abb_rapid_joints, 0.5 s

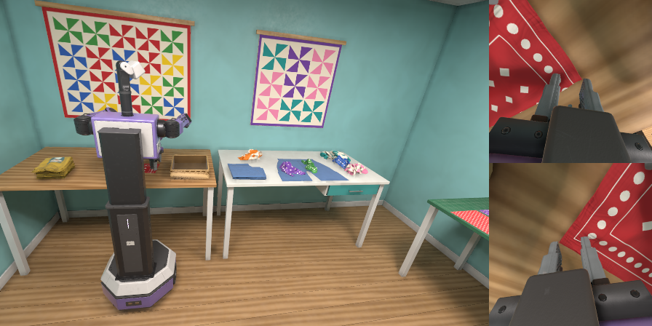R joints 91 17 53 82 80 64 4, 503 -74 38, -1 0 -100, -66 75 1, 30. L joints 93 -4 54 94 74 62 -147, 359 -67 39, 0 0 -100, -72 -69 0, 30. Torso joints 834. Base. Camera -1434 -418 881, 90 -19 -39, -17 -98 9
T_ROB_R: MoveAbsJ [91.3,16.6,53.5,82.4,80.3,63.9,4.0], vmax, fine, tool0;
T_ROB_R: g_MoveTo 29.8;
T_ROB_L: MoveAbsJ [93.1,-3.8,53.6,93.6,74.3,62.3,-147.1], vmax, fine, tool0;
T_ROB_L: g_MoveTo 30.5;
Set_torso [833.6];
Set_base [0.0,0.0,0.0];

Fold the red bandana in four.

T_ROB_R: MoveAbsJ [89.2,15.4,52.8,81.7,78.6,62.0,6.5], vmax, fine, tool0;
T_ROB_R: g_MoveTo 32.8;
T_ROB_L: MoveAbsJ [90.6,-4.5,52.0,91.1,73.5,60.8,-147.7], vmax, fine, tool0;
Set_base [-0.2,0.0,0.0];
